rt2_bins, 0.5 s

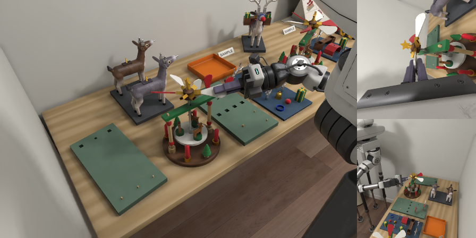R 583 79 227, 23 95 -21, 39 -29 -88, 7. Base. Camera 43 370 679, 71 -22 -67, -33 -94 -4

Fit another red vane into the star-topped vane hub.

0 125 121 129 128 128 128 208 128 128 128
